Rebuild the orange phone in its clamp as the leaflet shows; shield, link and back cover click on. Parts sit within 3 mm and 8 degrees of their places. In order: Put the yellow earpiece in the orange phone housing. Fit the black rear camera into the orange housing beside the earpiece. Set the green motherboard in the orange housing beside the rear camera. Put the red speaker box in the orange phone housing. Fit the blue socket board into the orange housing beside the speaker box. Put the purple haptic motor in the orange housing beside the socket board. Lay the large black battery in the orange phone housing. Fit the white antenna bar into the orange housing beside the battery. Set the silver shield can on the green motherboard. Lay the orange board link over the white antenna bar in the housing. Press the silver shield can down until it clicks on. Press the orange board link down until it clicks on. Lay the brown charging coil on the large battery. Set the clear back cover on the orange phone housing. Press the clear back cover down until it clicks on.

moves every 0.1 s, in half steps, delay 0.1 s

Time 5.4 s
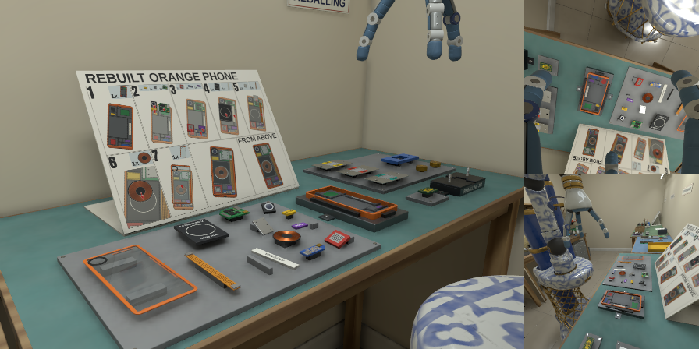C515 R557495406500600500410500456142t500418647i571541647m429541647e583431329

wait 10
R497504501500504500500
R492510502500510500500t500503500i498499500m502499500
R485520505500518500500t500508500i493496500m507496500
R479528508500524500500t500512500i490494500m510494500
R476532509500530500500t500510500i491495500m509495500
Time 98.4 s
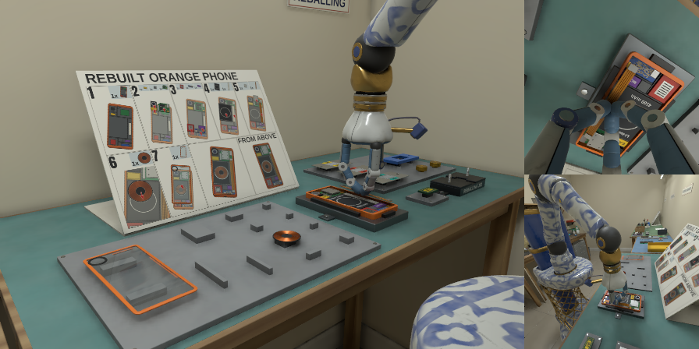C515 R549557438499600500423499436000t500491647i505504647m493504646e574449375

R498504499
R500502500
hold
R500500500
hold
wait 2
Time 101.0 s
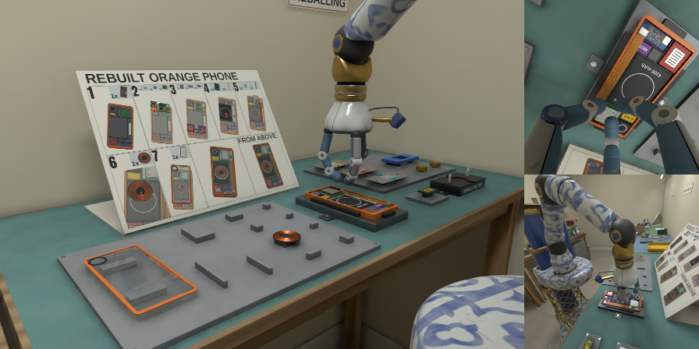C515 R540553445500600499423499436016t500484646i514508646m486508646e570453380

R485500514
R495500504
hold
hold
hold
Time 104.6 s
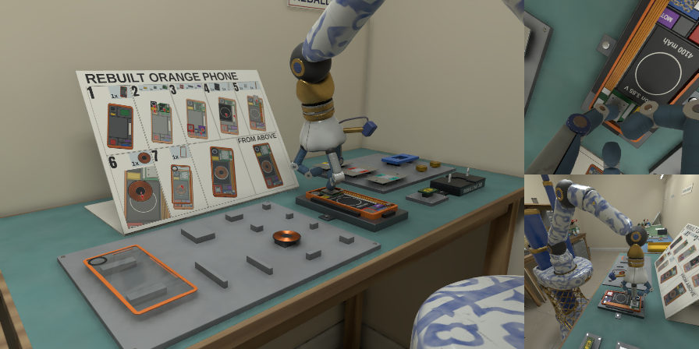C515 R535559449521596518426527439011t500502645i516510608m483510608e556456377

R502520501t500497502
R502524501
R503526499
Rt500495504
R501524498
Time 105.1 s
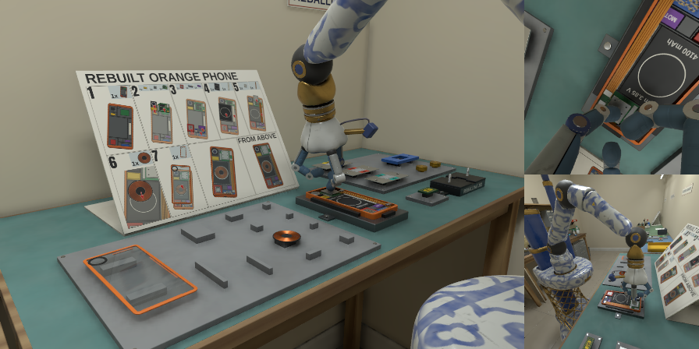C515 R535560449521596518426528439012t500504643i516510608m483510608e556457378

Rt500494505
Rt500493506
R499522497t500492506
R498516496t500491507
R499508495t500490506
R501496491t500490506
R509482485t500491505
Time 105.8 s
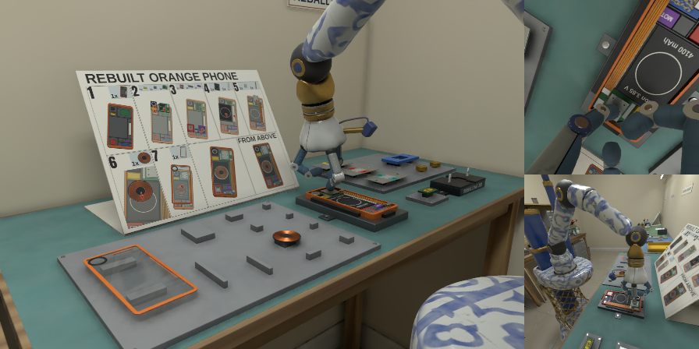C515 R535559448521596518426527438010t500501647i516510608m483510608e556456377

R523478477t500494503
R537482469t500504498
R548490463t500506496
R549496464t500506496
R540502472
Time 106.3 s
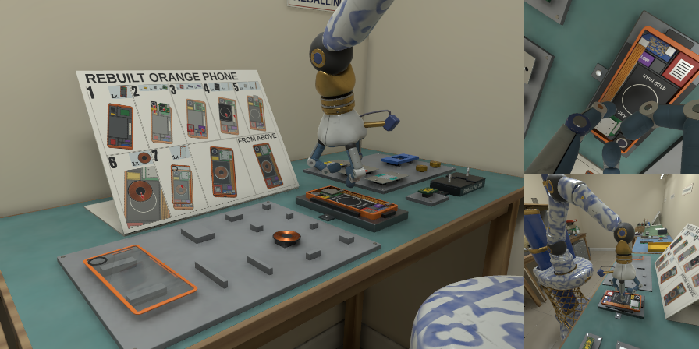C515 R544555440521596518426527439010t500498648i516510608m483510608e561449371

R526506483
R513508494
R505506499
hold
hold
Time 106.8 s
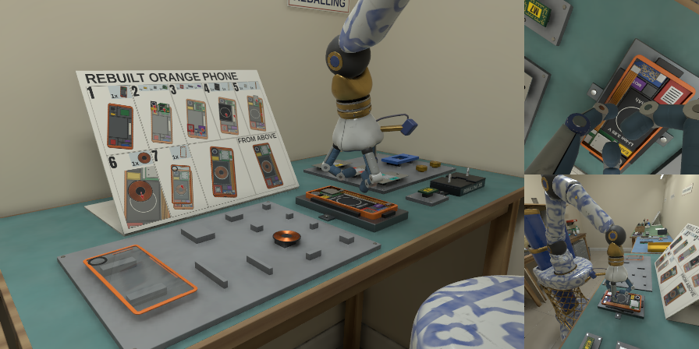C515 R549556437521596518426527438009t500500646i516510608m483510608e564447368

hold
R501504503
R501508503
R502510501
R502510501
R502510501
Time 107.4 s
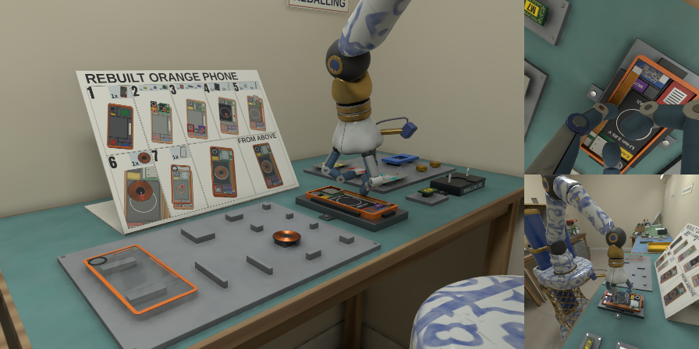C515 R549558438521596517426527438009t500500646i516510608m483510608e564447369

R502508501
R502508501
R503510502
R503512502
R502514501t500498502
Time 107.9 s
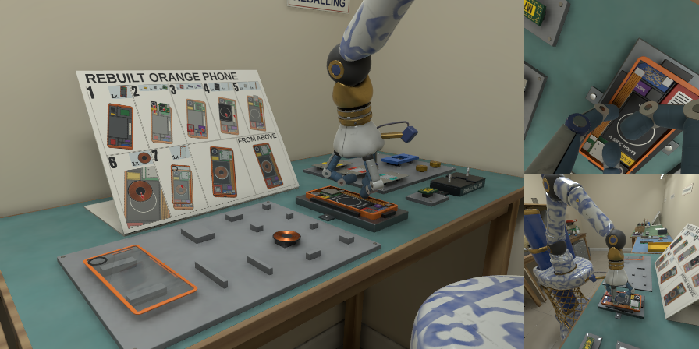C515 R550560438521596518426527439011t500502645i516510608m483510608e563448370

R502516501500500500500
R502520501
R502524501t500496503
R502526501t500495504
Rt500494504
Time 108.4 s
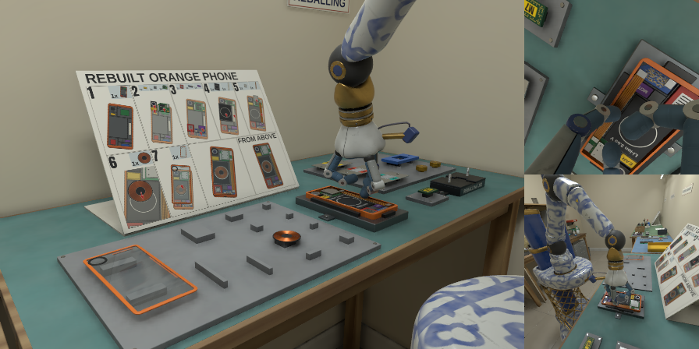C515 R550560439521596518426528439012t500504643i516510608m483510608e564448371

Rt500493505
Rt500492505
Rt500492506
Rt500492506
R498518499t500491506
R495508497t500490507
R494492494497500501500t500489507
R496476495495500504500t500490506
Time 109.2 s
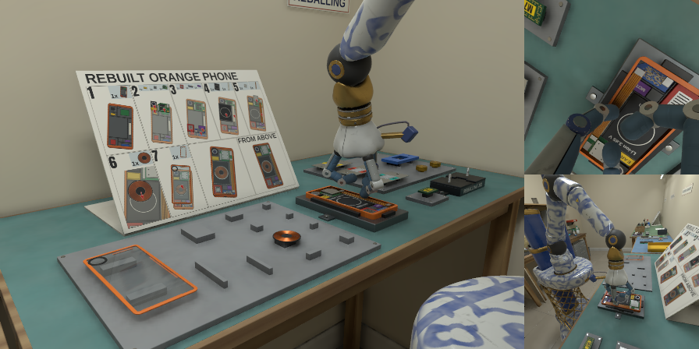C515 R549559438521596518426527439009t500500647i516510608m483510608e563448370

R500470500491500511500
R503474502487500518500t500504498
R506486506482500522500t500507496
R508494507482500522500t500507496
R508498507487500518500
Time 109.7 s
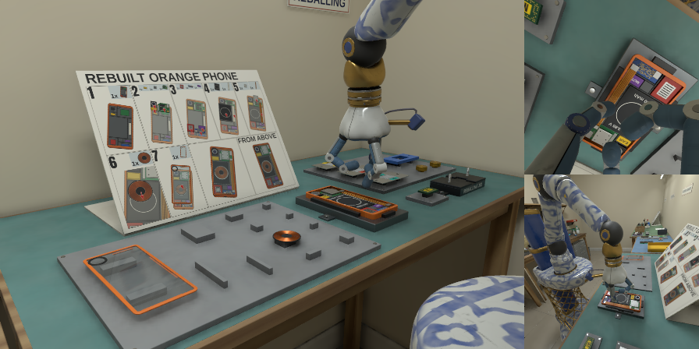C515 R550554438507600506423509436011t500498648i516510608m483510608e571447371

R505500503491500511500
R502502501494500506500
hold
hold
hold
Rt500496502i501500504m499500504
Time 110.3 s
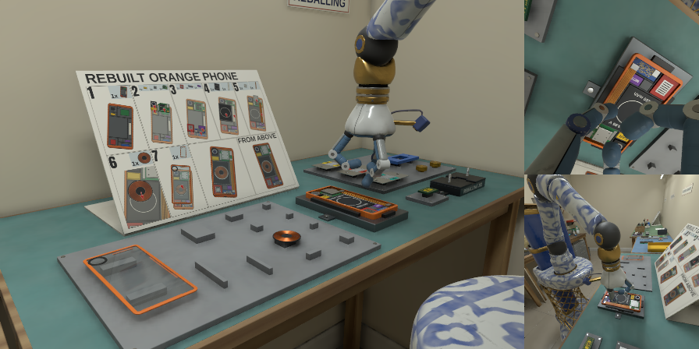C515 R550554439499600500423499436010t500500647i516510608m483510608e575448374

Rt500476507i508505521m492505521
Rt500452508i529517537m471517537
Rt500435500i543525533m457525533
Rt500443493i545526516m455526516
Rt500464491
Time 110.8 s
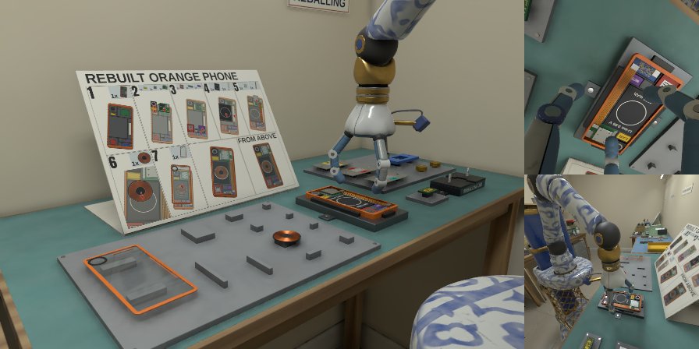C515 R550554439499600500423499436099t500443654i550529648m450529647e575448374

Ri514508498m486508498
hold
hold
R496500495
R492500490t500505500i498498500m503498500
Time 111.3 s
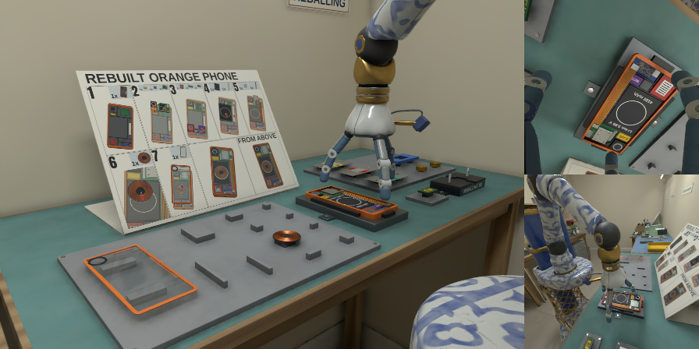C515 R550554439499600500423500436142t500418646i570541647m429541646e575448374

R483498481t500512500i493495500m508496500
R476500474t500513500i490494500m510494500
R470500468t500510500i490495500m510494500
R469500465t500506500i490495500m510494500
R468498464t500504500i490495500m510494500
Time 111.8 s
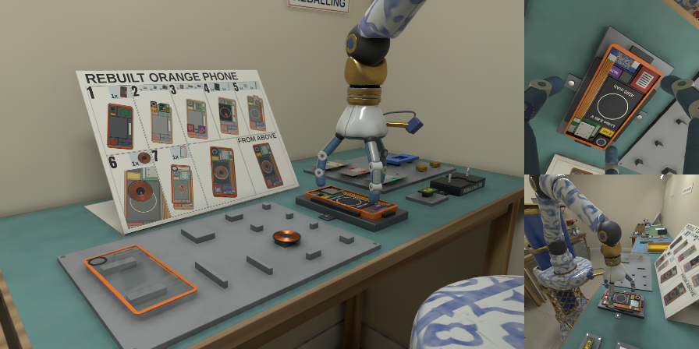C515 R544554432500600500423500436120t500433647i559534647m441534647e573446371

R468500464t500504500i490494500m510494500
R468500464t500505500i491494500m510494500
R468500464t500507500i490494500m510494500
R466500463t500508500i490494500m510494500
R467498466t500509500i490494500m510494500
